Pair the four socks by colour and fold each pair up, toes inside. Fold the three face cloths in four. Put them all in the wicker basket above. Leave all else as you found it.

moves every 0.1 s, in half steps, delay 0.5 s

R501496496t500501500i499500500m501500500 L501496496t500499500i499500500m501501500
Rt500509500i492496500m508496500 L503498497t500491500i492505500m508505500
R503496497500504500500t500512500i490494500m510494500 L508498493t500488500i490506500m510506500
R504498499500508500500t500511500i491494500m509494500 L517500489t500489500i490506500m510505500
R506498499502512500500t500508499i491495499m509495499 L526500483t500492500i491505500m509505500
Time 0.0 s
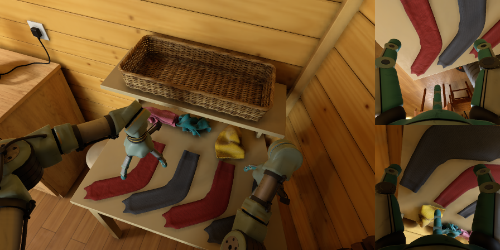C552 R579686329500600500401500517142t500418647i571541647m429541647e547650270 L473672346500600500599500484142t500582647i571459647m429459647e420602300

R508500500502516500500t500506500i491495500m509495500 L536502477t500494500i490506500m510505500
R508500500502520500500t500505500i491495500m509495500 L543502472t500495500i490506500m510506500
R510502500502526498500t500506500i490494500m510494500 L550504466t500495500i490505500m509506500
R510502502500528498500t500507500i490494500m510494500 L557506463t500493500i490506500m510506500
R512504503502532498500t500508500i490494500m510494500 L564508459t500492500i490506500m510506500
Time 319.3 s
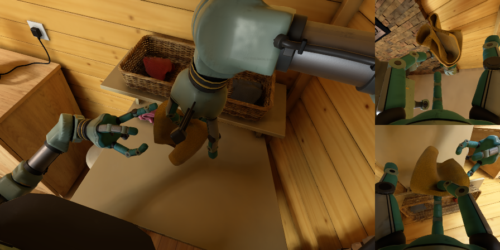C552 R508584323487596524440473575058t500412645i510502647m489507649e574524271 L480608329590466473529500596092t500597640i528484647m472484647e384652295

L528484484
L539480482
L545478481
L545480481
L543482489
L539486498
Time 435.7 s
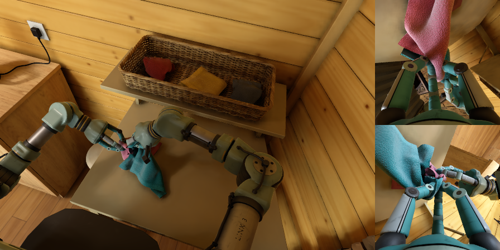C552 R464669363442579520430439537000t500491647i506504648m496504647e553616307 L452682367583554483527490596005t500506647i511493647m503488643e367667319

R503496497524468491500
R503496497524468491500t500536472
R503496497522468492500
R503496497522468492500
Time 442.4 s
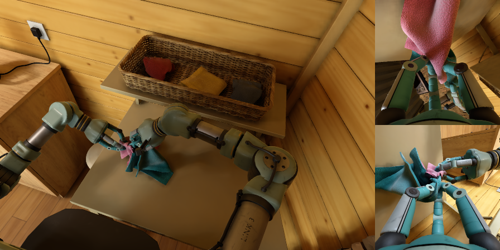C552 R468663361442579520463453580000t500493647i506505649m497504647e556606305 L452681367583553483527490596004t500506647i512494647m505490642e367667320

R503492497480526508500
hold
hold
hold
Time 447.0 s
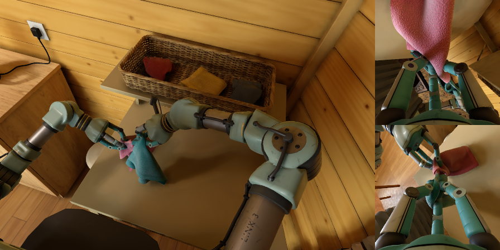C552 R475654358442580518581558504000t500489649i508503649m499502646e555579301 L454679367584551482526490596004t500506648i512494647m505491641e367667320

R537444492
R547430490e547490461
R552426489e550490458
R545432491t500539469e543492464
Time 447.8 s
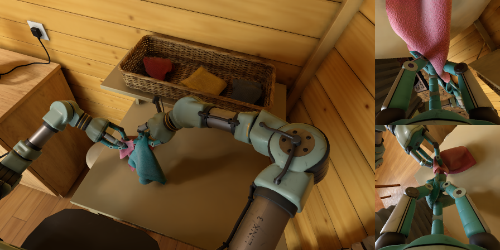C552 R477651357443580517582558504000t500489649i508503649m500502645e557578300 L455677367585549482526489596004t500507648i512495647m505491642e368667320

hold
hold
hold
hold
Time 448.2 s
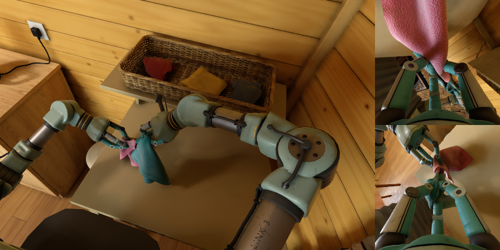C552 R479649356443580517582558503000t500488650i508502649m500501645e560578298 L456676366586548482527489596003t500507648i511495647m504491642e368666320

hold
hold
hold
hold
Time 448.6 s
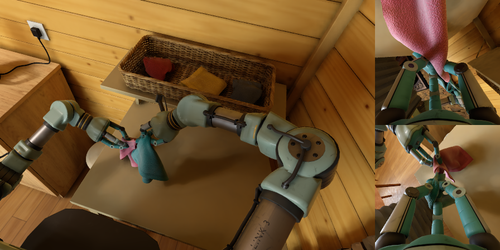C552 R479649356443580517582558503000t500488650i508501649m500501645e560578298 L456676366586548482527489596003t500507648i511495647m504491642e368667320

hold
hold
hold
hold
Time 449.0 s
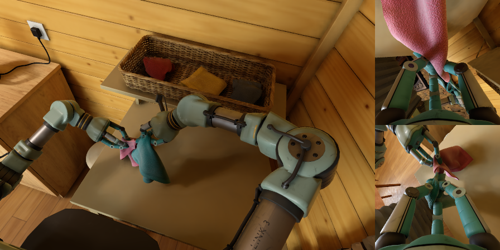C552 R479649356443580517582558503000t500488650i508501649m500501645e560578298 L456676366586548482527489596003t500507648i511495647m504491642e368667320

hold
hold
hold
hold
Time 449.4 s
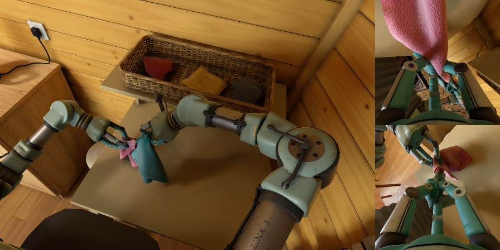C552 R479649356443580517582558503000t500488650i508501649m500501645e560578298 L456676366586548482527489596003t500507648i511495647m504491642e368667320

hold
hold
hold
hold
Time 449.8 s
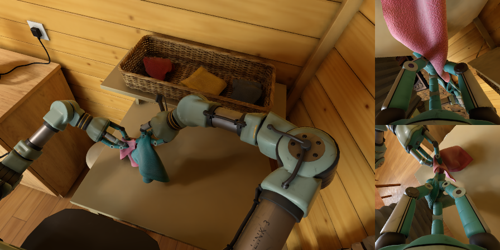C552 R479649356443580517582558503000t500488650i508501649m500501645e560578298 L456676366586548482527489596003t500507648i511495647m504491642e368667320

hold
hold
hold
hold
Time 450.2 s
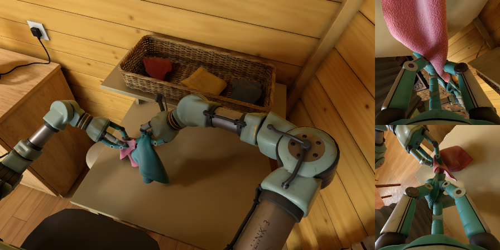C552 R479649356443580517582558503000t500488650i508501649m500501645e560578298 L456676366586548482527489596003t500507648i511495647m504491642e368667320

hold
hold
hold
hold
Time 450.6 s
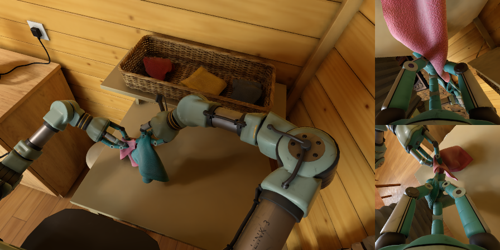C552 R479649356443580517582558503000t500488650i508501649m500501645e560578298 L456676366586548482527489596003t500507648i511495647m504491642e368667320

hold
hold
hold
hold
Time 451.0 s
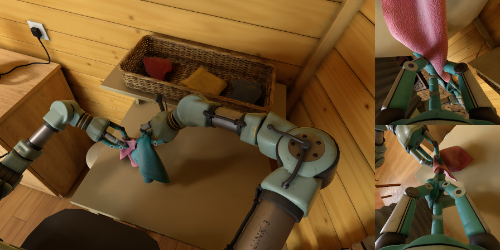C552 R479649356443580517582558503000t500488650i508501649m500501645e560578298 L456676366586548482527489596003t500507648i511495647m504491642e368667320

hold
hold
hold
hold
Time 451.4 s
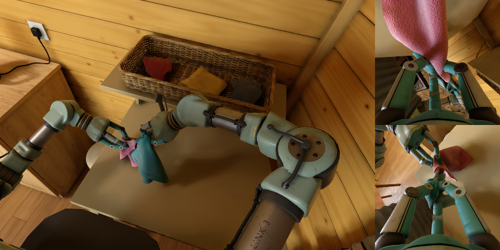C552 R479649356443580517582558503000t500488650i508501649m500501645e560578298 L456676366586548482527489596003t500507648i511495647m504491642e368667320

hold
hold
hold
hold
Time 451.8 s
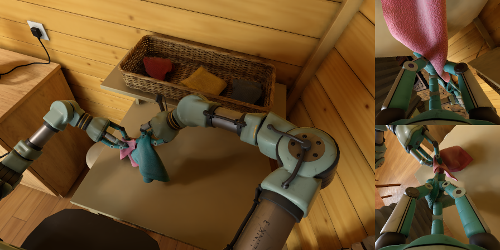C552 R479649356443580517582558503000t500488650i508501649m500501645e560578298 L456676366586548482527489596003t500507648i511495647m504491642e368667320

R520460500
R518466502
R518466502
R520464502
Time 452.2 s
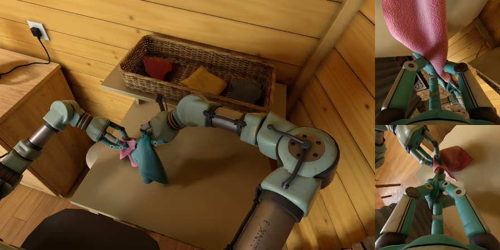C552 R479649356443580517582558503000t500488650i508501649m500501645e560578298 L456676366586548482527489596003t500507648i511495647m504491642e368667320

hold
hold
hold
hold
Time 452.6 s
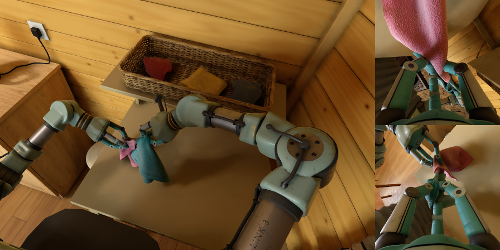C552 R479649356443580517582558503000t500488650i508502649m500501645e559578298 L456677366585549482527489596003t500507648i511495647m504491642e368667320

hold
hold
R523460499519482498500
R523460499534460493500
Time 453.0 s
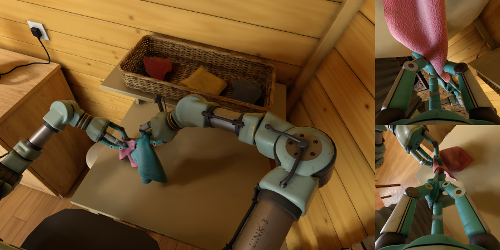C552 R479650356443580517582558503000t500488650i508502649m500501645e559579298 L455677367585549482527489596003t500507648i511495647m504491642e368667320

R523460499547442490500
R524460501552436489500
R524460501554434487500i455477451
R523460499554434487500
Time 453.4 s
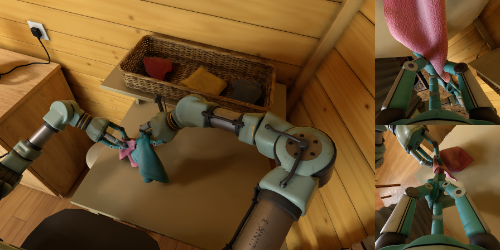C552 R478650356443580517582558504000t500488650i508502649m500501645e559579298 L455677367585549482527489596003t500507648i511495647m504491642e368667320

R523460499554434487500
R523460499552434487500
R523460499552434487500
R523460497550438486500
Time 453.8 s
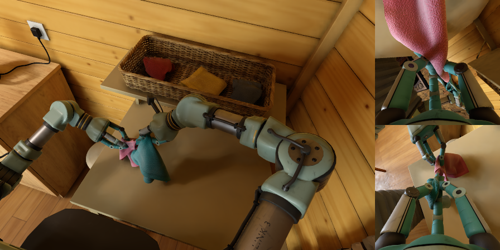C552 R478650356442580517578547541000t500488650i508502649m500502645e561583298 L455677367585549482527489596003t500507648i511495647m504491642e368667320

R523460497537456492500
R523460497521476496500
hold
Rm536476457
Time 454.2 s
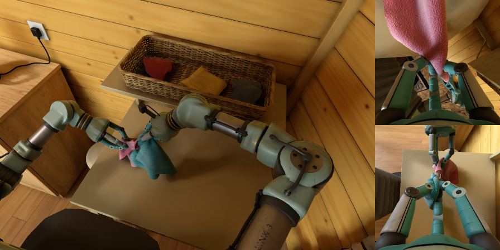C552 R478650356442580518558524578000t500488650i508502649m500502645e563590298 L455677366585549482527489596003t500507648i511495647m504491642e368667320

hold
Rm532474459
R517468498510490500500t500537471i452478449
R517468498524470495500
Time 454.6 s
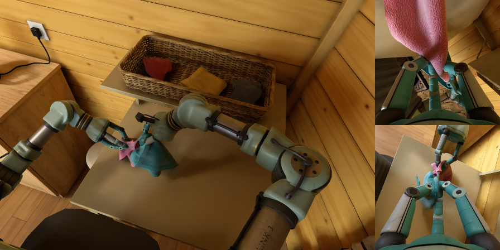C552 R479649356442580518538506592000t500488650i508502649m500504646e565594298 L455677366585549482527489596003t500507648i511495647m504491642e368667320

R517468498537452490500
R517468498546440487500e512518492
R517468498550436486500t500536471e512520492
R517468498552434487500e515518489
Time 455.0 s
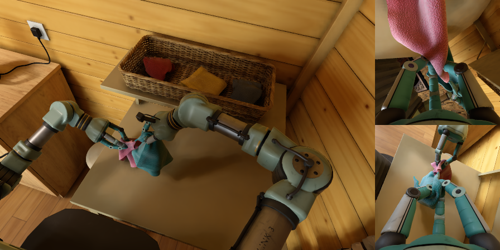C552 R479649356443580518537505593001t500492648i511500650m505505644e565594298 L454678367585550482527489596003t500507648i511495647m504491642e368667320

R517468498552432487500i451478448
R517470496550432486500
R515470497550432486500i450478447m528474461
R515470495550432486500
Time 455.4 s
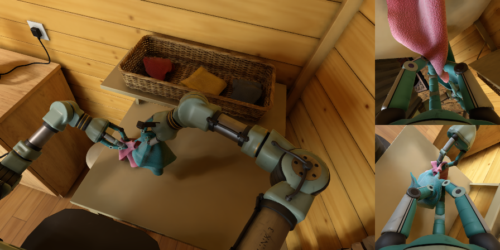C552 R479649356443580518512486598002t500494648i512500651m506506644e565597298 L454678367585550482527489596003t500507648i511494647m504491642e368667320

R515470497543442489500m527473462
R517470496528462492500
hold
hold
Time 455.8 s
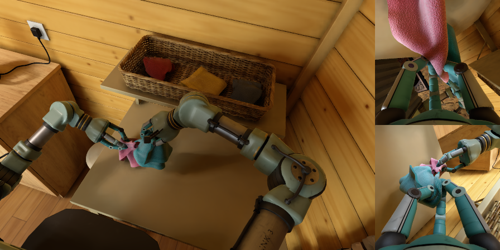C552 R479648357443580519473460588002t500496647i513500651m508506643e566601298 L454678367585550482527490596003t500507648i511495647m504491642e367667320

hold
hold
R515470497517478496500
R515470497533456491500
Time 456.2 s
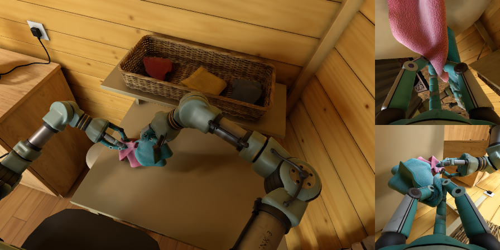C552 R479648357442579519447446566003t500496646i513500651m509507642e566606298 L454678367585550482527490596003t500507648i511495647m504491642e367667320

R515472495544438487500
R517472496548434486500
R517472496548432484500
R517470498550432484500m526473463
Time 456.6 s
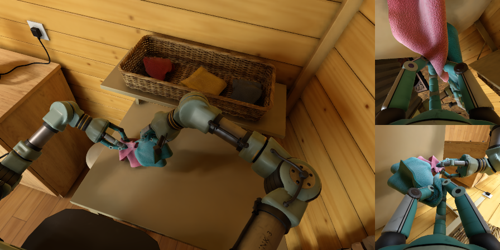C552 R479648357443580519446445564003t500496646i513500651m509507642e566606298 L454678367585550482527489596003t500507648i511495647m504491642e367667320

R517470496551432482500
R517472498551432482500t500532473
R519472496551432482500
R519472498548436484500
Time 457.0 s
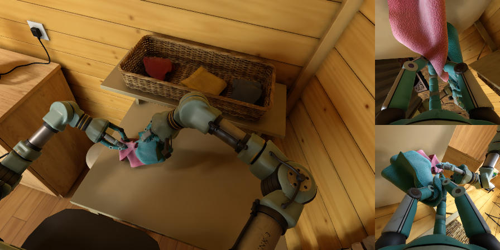C552 R479648357442579519427439530003t500496646i514499651m509507642e566610299 L454678367585550482527490596003t500507648i511495647m504491642e367667320

R519472496535454489500
hold
hold
R519470498505498497500
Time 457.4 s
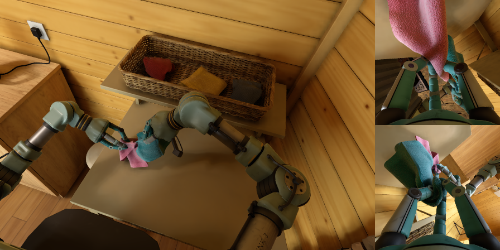C552 R479648357442579519419444483003t500496646i514499651m510506642e565615299 L454679367585550482527490596003t500507648i511495647m504491642e367667320

hold
hold
R517472498518480494500
R517472498531462488500
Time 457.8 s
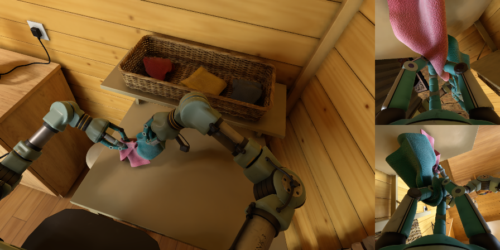C552 R479648356441579518424454454003t500497646i514499651m510506642e564618299 L455679367585550482527490596003t500507648i511495647m504491642e368667320

R517472496529462490500
R519470496520476492500
hold
R519472498
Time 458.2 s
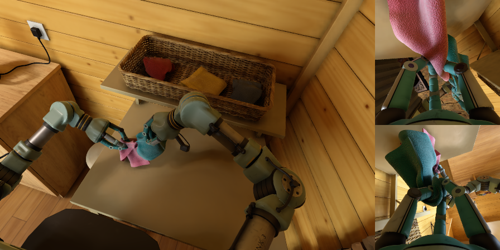C552 R479648357441579519424455453003t500497646i514499651m510506642e564618299 L455679367585550482527490596003t500507648i511495647m504491642e368667320

R519472498
hold
hold
hold
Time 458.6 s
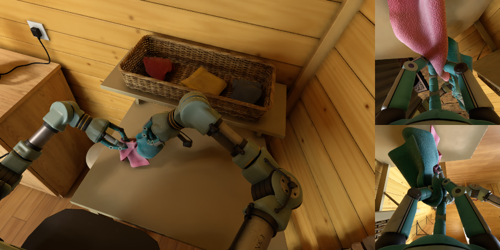C552 R479648356441579518433465435003t500497646i514499651m510506642e563620299 L455679367585550482527490596003t500507648i511495647m504491642e368667320

hold
hold
hold
R508484500
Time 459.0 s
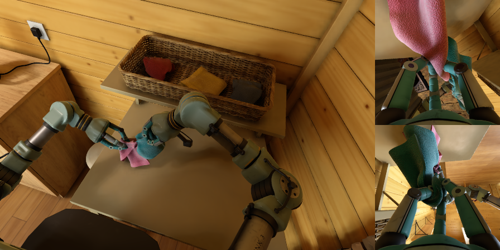C552 R479648356441579519433466434003t500497646i514499651m510506642e563620299 L455679367585550482527490596003t500507648i511495647m504491642e368667320

R497500503
R481522510
R470536514
R466542513
R471538510t500531475i450481449
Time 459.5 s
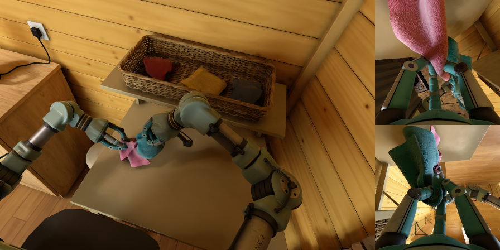C552 R479648356441579519433466434003t500497646i514499651m510506642e563620299 L454679367585550482527490596003t500507648i511495647m504491642e368667320

R481526504t500530476i451482450
R492512500i451483451
R498502498t500528477m522471465
hold
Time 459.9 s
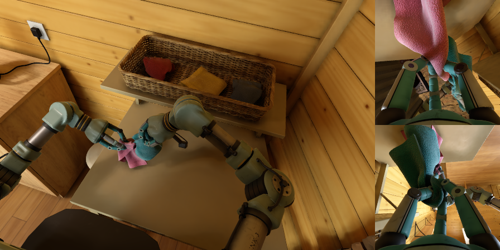C552 R475654358441579519433466434003t500498645i512497649m511508642e560623301 L453681367583552483526490596004t500507648i511495647m505491642e367667320

hold
hold
Rm521472466
hold
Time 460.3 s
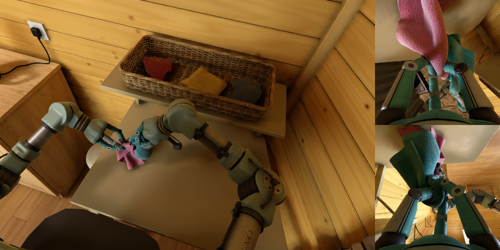C552 R471658360442579519433467434003t500500644i512495649m514508640e557627302 L452682367583553483527490596004t500507648i512494647m505491641e366667319

R501498496498502502500
R501500496496504501500
R503506497493510503500
R505510497489514504500
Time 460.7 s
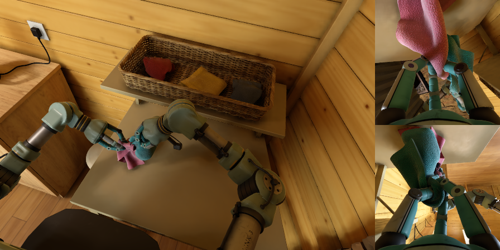C552 R472658360442579519433467434003t500500644i512495648m514508640e557627302 L452682367583553483527490596004t500507648i512494647m505491641e366667319

R507516497485520505500
R507520497482526506500
R507524497480530506500
R507526497478534508500
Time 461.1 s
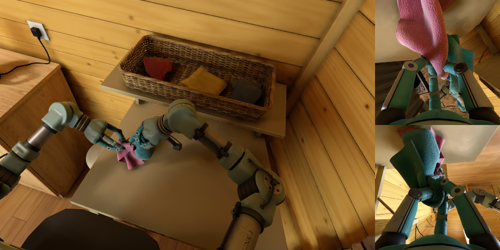C552 R471659360442579519432465436004t500501644i512495648m514508640e557627302 L452682367583553483527490596004t500507648i512494647m505491641e366667319

R507528497474536509500
R507530497471538510500t500525479i452487454m518472469
R509532498471538510500t500525480i452487454m519472469
R509534498472538508500
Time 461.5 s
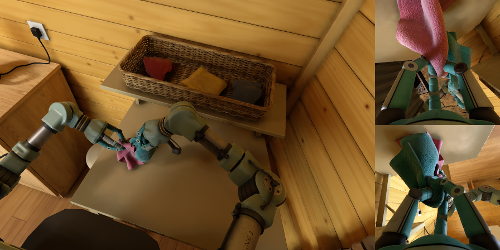C552 R472662360442579519426458447005t500501644i512494648m515508640e557628302 L452682367583553483527490596004t500507648i512494647m505491641e366667319

R509532498474538509500
R509530498474538509500
R507528495476536509500m517471469
R507526495476532507500
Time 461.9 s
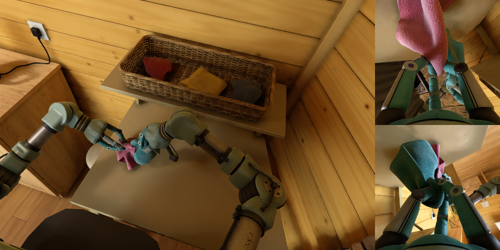C552 R473667360442579519420448470010t500505642i510491647m518508638e558630301 L452682367583553483527490596004t500507648i512494647m505491641e366667319

R507522497480528508500
R507518497482524506500
R505514497487518505500
R503508497491512502500
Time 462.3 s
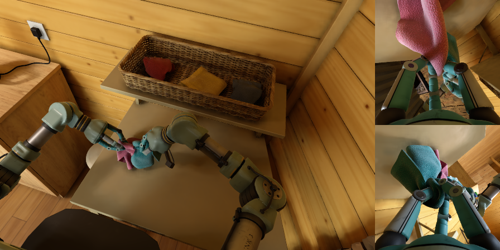C552 R474673360442579519419441497011t500506642i510490647m519508638e559632300 L452682367583553483527490596004t500507648i512494647m505491641e366667319

R501504496496508501500
hold
hold
Rm516471470
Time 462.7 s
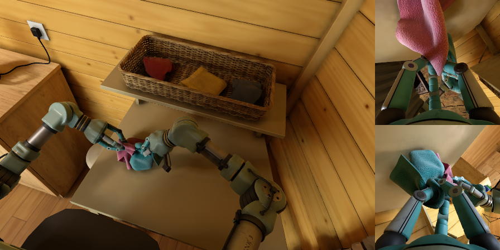C552 R475677360442579519423439517012t500507642i510490647m519508637e559634299 L452682367583553483527490596004t500507648i512494647m505491641e366667319

R502498498
hold
hold
hold
